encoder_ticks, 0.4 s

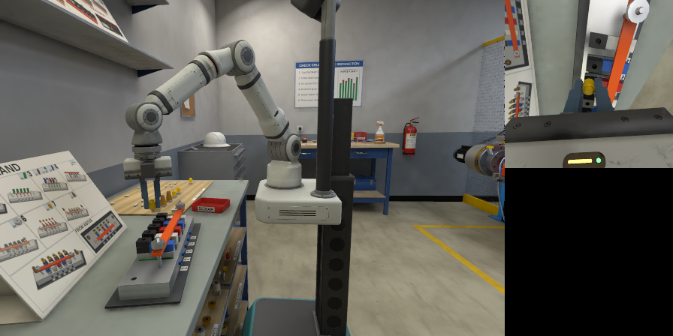R joints -52 35 91 0 55 118, 417 456 137, 0 -1 -100, -92 -40 1, 17. Torso joints 527. Base. Camera 89 1102 347, 9 -98 -18, -100 -9 -2
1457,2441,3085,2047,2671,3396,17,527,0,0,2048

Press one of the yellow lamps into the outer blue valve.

1384,2536,2895,2052,2762,3446,8,527,0,0,2048
